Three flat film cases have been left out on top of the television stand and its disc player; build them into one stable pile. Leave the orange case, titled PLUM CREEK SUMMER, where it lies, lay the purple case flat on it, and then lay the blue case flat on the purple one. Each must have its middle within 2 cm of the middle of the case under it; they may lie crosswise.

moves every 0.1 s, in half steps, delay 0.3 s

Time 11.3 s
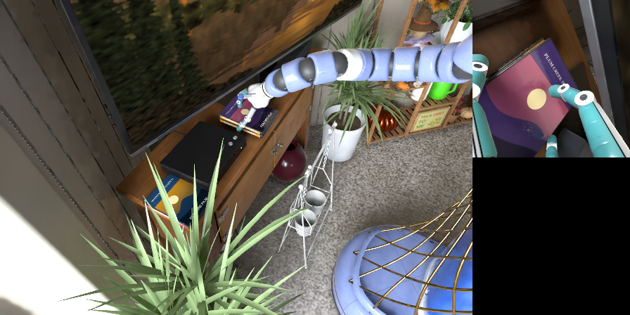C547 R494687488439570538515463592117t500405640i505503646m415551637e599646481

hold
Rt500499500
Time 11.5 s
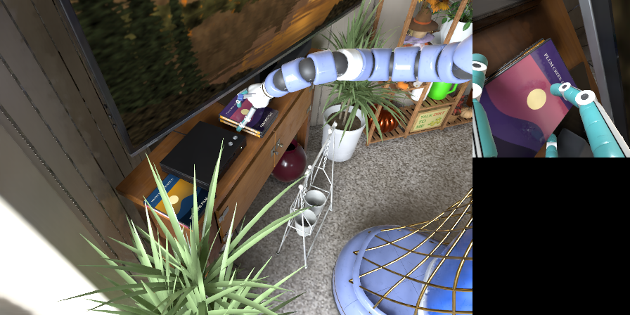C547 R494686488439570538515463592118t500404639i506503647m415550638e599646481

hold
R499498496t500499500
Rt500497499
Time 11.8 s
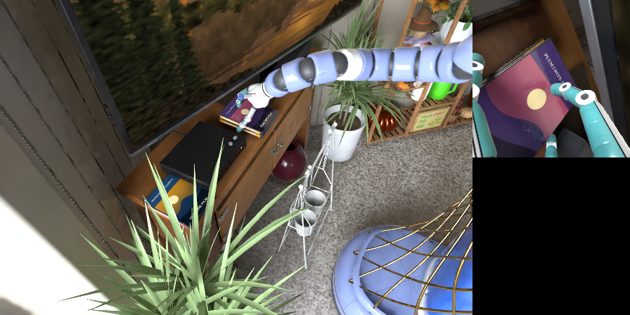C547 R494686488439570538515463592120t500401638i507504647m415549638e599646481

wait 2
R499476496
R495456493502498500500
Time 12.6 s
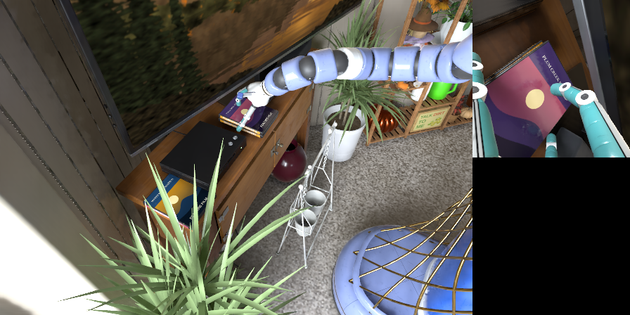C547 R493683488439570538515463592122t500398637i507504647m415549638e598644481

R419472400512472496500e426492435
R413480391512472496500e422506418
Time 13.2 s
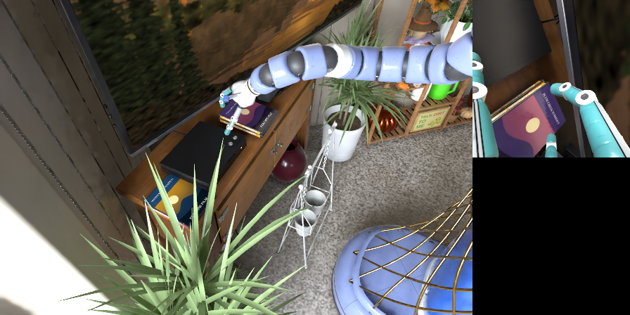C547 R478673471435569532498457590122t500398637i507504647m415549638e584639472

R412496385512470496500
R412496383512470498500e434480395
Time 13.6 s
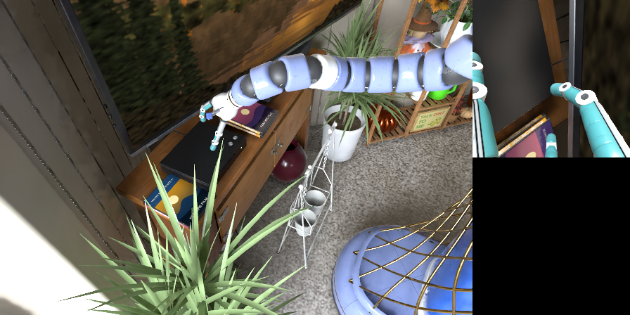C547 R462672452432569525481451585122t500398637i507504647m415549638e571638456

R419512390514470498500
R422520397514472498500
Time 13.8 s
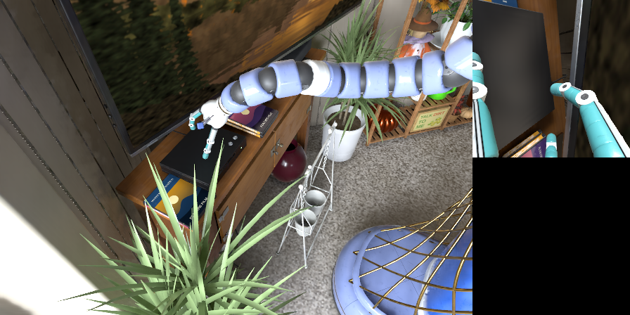C547 R454672443431570521473449582122t500398637i507504647m415549638e565637448

R430530406514474498500
R439534415514474500500
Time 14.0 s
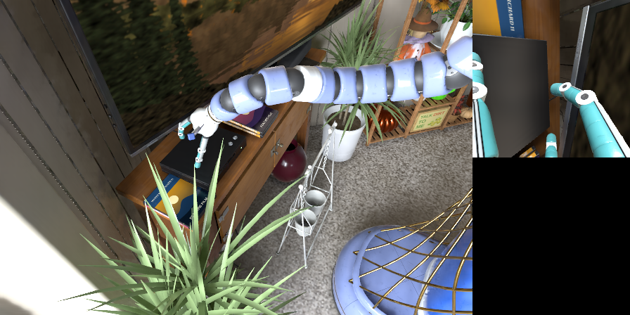C547 R447672433430570518466446577122t500398637i507504647m415549638e559635438

R457526436512480500500
R478514463
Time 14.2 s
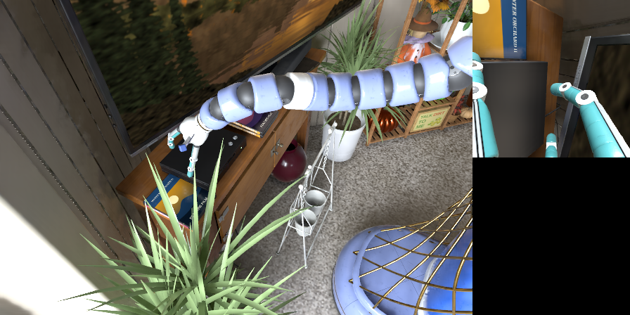C547 R440674424430570514459444572122t500398637i507504647m415549638e554633428

R493504485
hold
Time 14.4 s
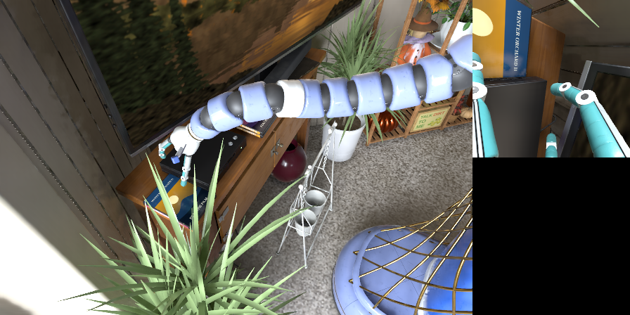C547 R434677417429570512453442567122t500398637i507504647m415549638e549631419

hold
hold
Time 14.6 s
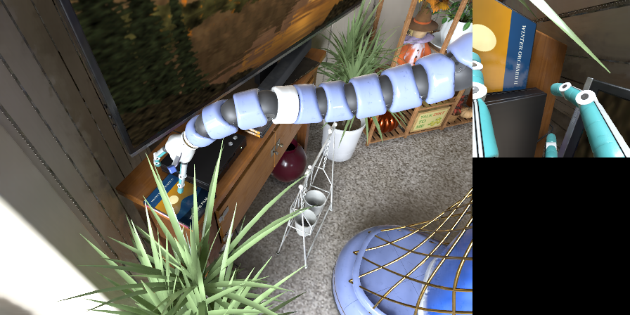C547 R431679413429570510450440563122t500398637i507504647m415549638e547630414

hold
hold
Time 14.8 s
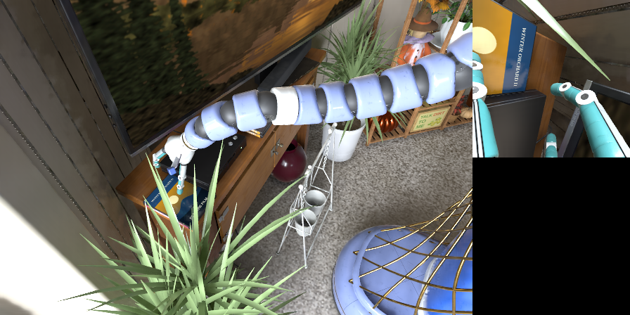C547 R431679412429569510450439562122t500398637i507504647m415549638e547630414

R502498502
hold
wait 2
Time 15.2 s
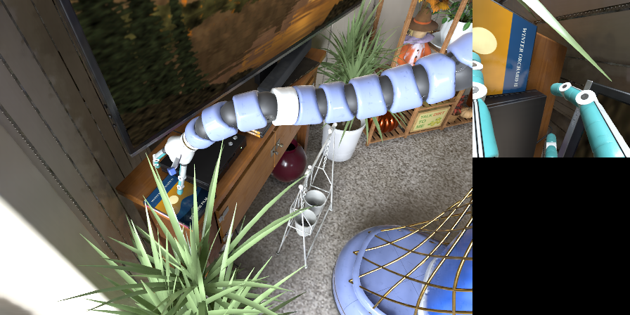C547 R431679412429569510450439562122t500398637i507504647m415549638e547630414

R502518500
R504534499
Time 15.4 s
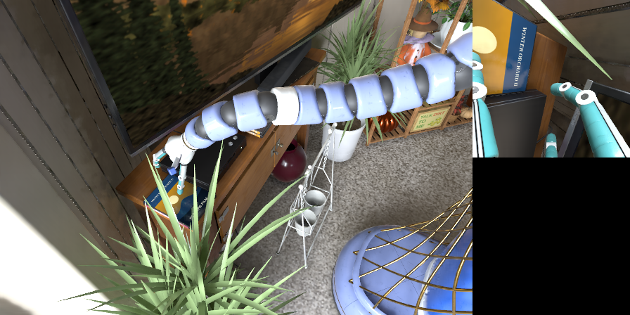C547 R431679413429569510450439562122t500398637i507504647m415549638e547630414

R509532494
R519518491
R530512483500500500500t500498498
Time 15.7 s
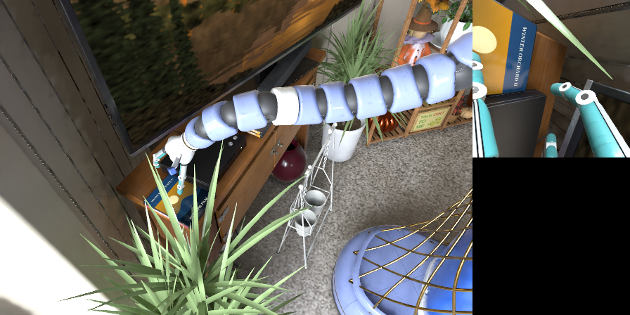C547 R431680413429569510450439562122t500398637i507504647m415549638e547630414

R537512476
R540510473t500494495
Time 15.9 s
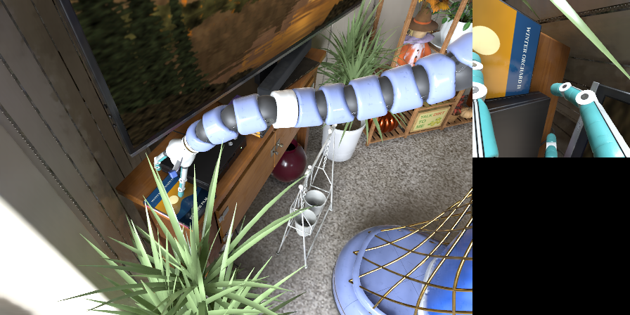C547 R431682412429569510450440562121t500399637i507504647m415549638e548632414

R538508471t500489492
R533508478t500486489
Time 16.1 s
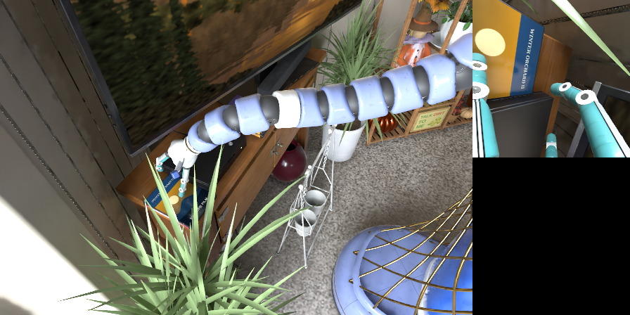C547 R433683411429570509450441563118t500404640i507504647m415549638e549633415

R525504482t500488491
R517490491t500492494
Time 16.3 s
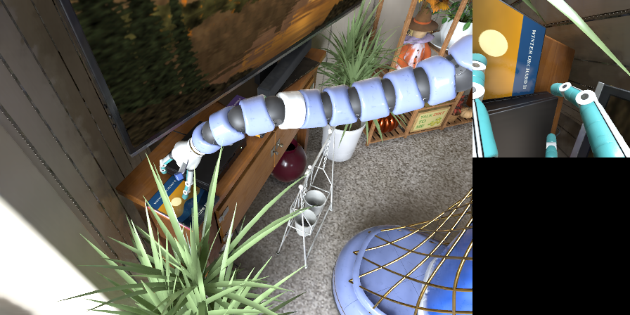C547 R436683409429570509450441564119t500403639i507504647m415549638e552635416

R513474504503500504500t500501501
R511458531497500505500t500507506
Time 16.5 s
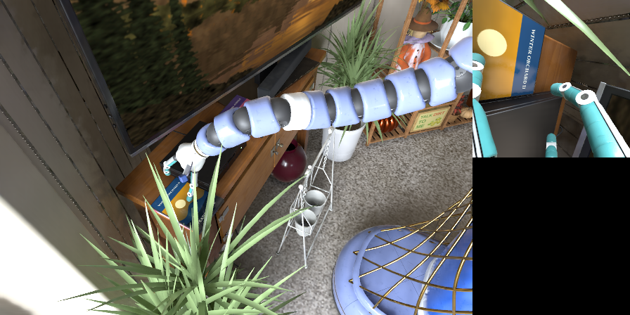C547 R439683407429570509450442564121t500400637i507504647m415549638e554637417

R516450558487500506500t500507506e519496590
R525462591479498508500t500502502
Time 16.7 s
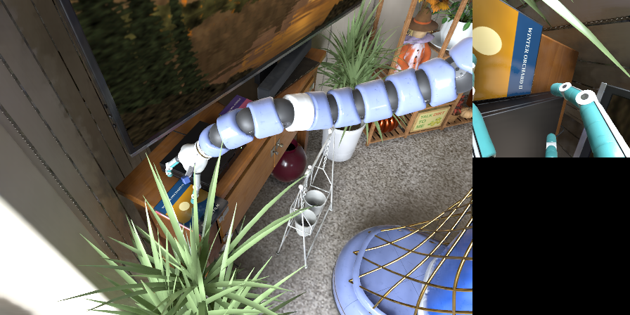C547 R441683406429570509450442564124t500395633i507504647m415549638e555638417

R531474613471498511500t500499499
R541488625467498511500e558526667
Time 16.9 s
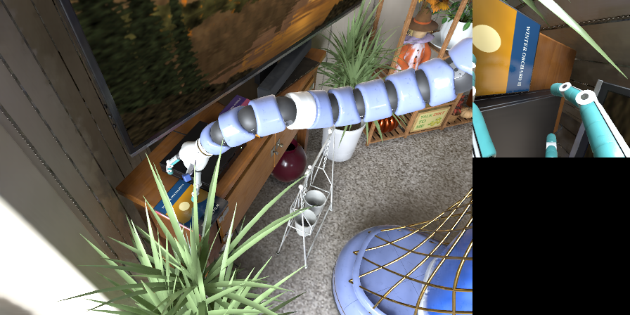C547 R442680407429569509450441564123t500397635i507504647m415549638e556638420

R551502625465498512500
R565510611468498513500
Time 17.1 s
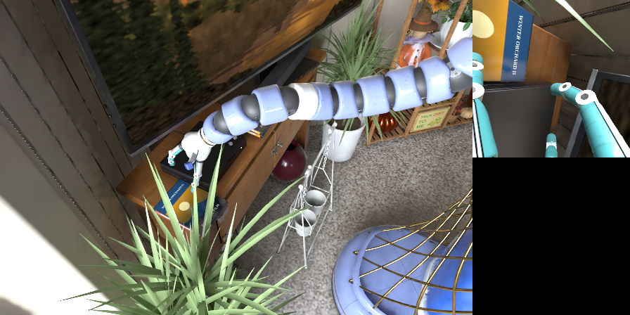C547 R443676414427569505451444567121t500400638i507504647m415549638e558638429

R578508591470498513500
R595502561468500513500e610542614
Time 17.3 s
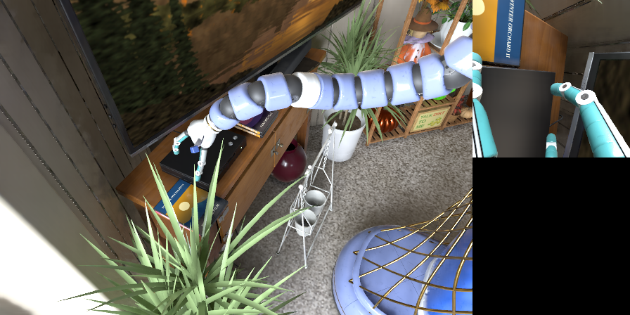C547 R446675424425566499453448572121t500399637i507504647m415549638e562640443

R610492539468502513500
R626486512465504512500
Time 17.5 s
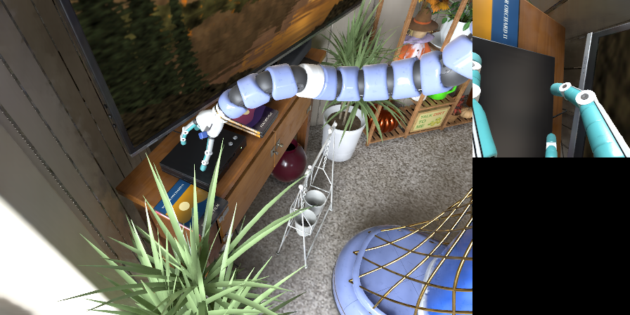C547 R451676434423563493455454576121t500399637i507504647m415549638e569643456

R633474494463506512500
R636472480461506510500e636542536
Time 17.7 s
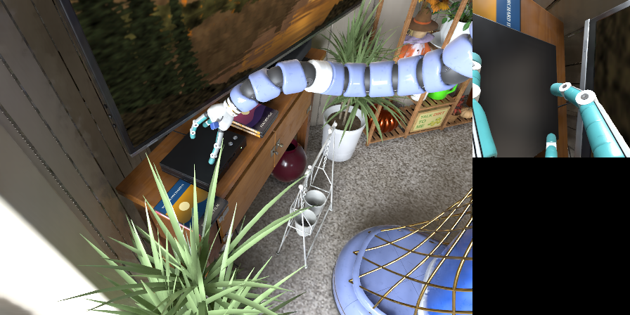C547 R458676440421559488457458580122t500399637i507504647m415549638e578647465

R633470472461506510500e635542518
R622474468463506510500e626542502
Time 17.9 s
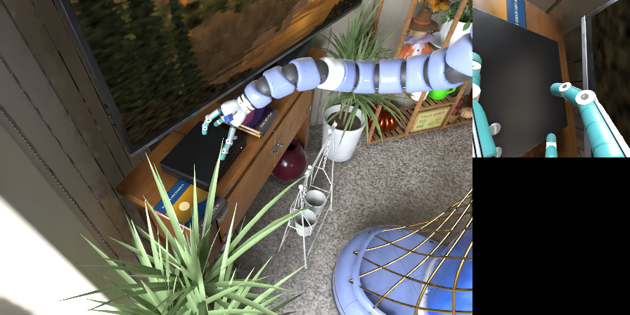C547 R469675442418555484460465584122t500399637i507504647m415549638e588650472

R606476468467506509500e610538492
R571484476477504506500e576526492
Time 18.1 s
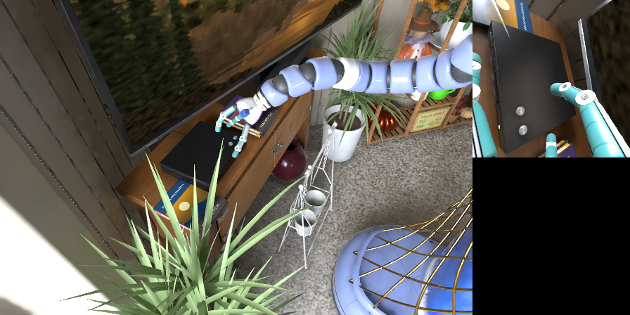C547 R480672441416551481463472589122t500399637i507504647m415549638e600654475

R538490486e540514495
hold
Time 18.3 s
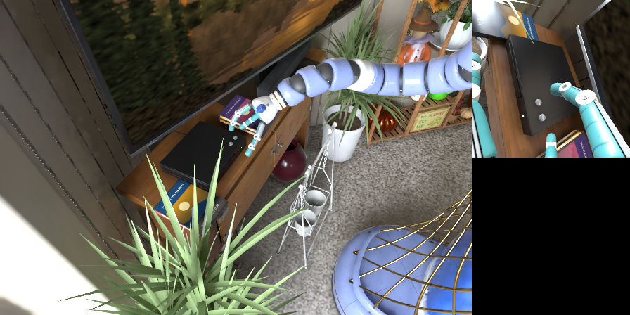C547 R491670439414546478466481592122t500399637i507504647m415549638e611658476

hold
hold
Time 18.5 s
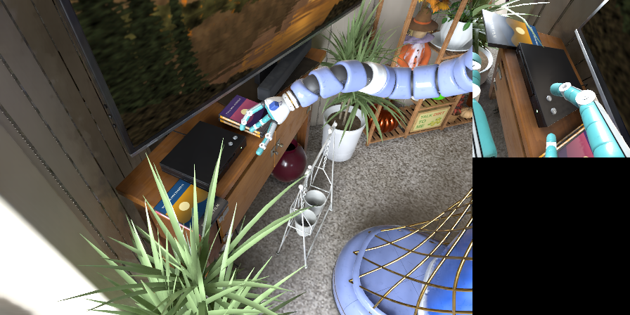C547 R498668436413543476468488594122t500399637i507504647m415549638e619661474

hold
hold
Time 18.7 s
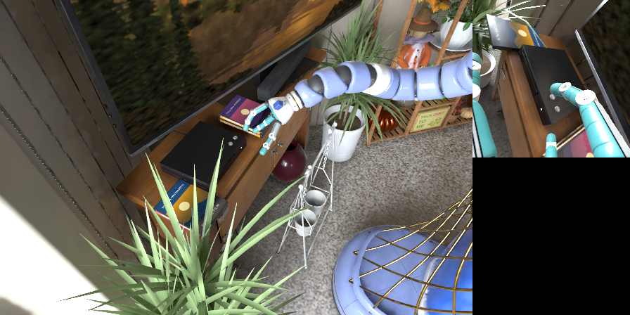C547 R500668436413542475468490594122t500399637i507504647m415549638e621661474

R499500496
R499500494
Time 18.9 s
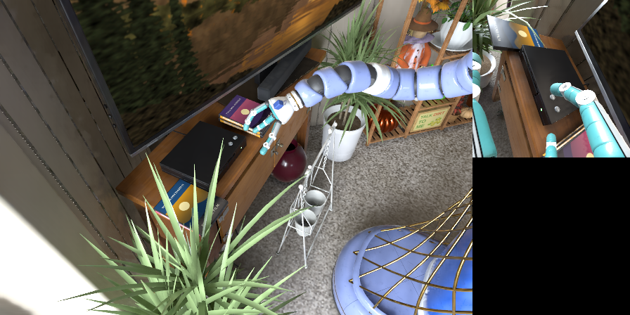C547 R500668436413542475468490594122t500399637i507504647m415549638e621661474

hold
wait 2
R498516476490500504500t500514508i510506501m518489509
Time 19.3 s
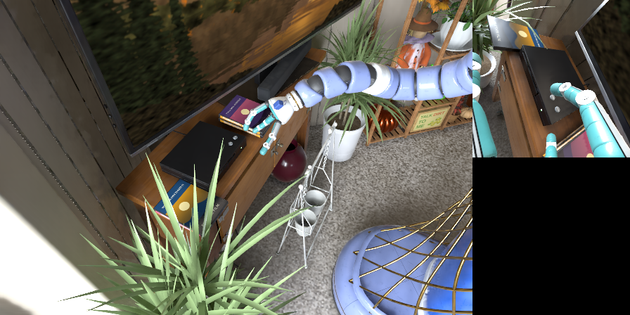C547 R500668436413542475468490594122t500399637i507504647m415549638e620661474

R496532452479502508500t500531510i522513500m525486509
R494552428467504511500m522487507
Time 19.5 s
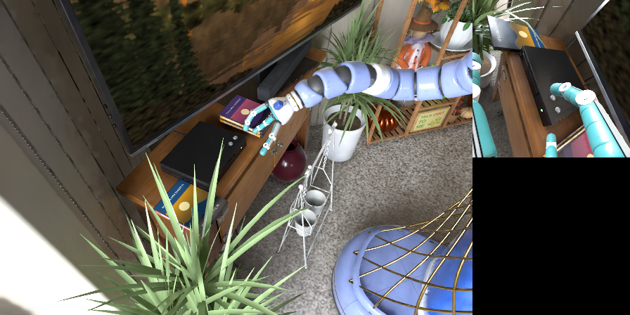C547 R500668435413542475468490594122t500399637i507504647m415549638e620661474

R494562416462506514500t500521502m514492502
R495570408460506515500t500514500m511493500
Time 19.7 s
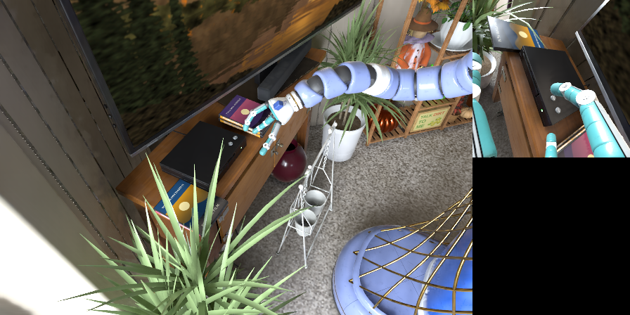C547 R500668435413541474468491594118t500402639i508505647m419547640e621662473

R496572403458506515500t500514500m510494500
R494576402456506515500t500514500m510494500
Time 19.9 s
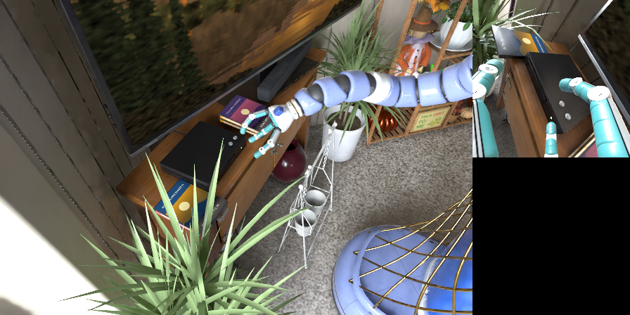C547 R499672429411536471469498595100t500426646i523513647m437537646e622667468

R492572402456506515500t500513500m511494500
R484568405458506515500t500511500m511494500
